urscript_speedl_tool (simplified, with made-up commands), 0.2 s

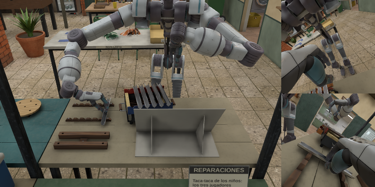R -255 864 1238, 40 92 -3, 92 -40 -2, 0, tips 22 53 152, 30 72 155, 6 73 154. L 206 605 1373, 2 100 0, 12 -1 -99, 35, tips 21 -30 153, 30 -86 155, 5 -86 155. Base. Camera 892, -1 52 86, 100 2 0

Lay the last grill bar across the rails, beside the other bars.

right: speedl(in_tool([0.000, 0.000, 0.000, 0.00, 0.00, 0.00]), a=5)
right: rq_move(255)
right: set_thumb([0.000, 0.020, -0.010])
right: set_index([-0.001, -0.014, -0.006])
right: set_middle([0.000, -0.006, -0.006])
left: speedl(in_tool([0.000, 0.000, 0.000, 0.00, 0.00, 0.00]), a=5)
left: rq_move(180)
left: set_thumb([0.000, 0.000, 0.000])
left: set_index([0.000, 0.000, 0.000])
left: set_middle([0.000, 0.000, 0.000])
set_base([0.000, 0.000, 0.00])
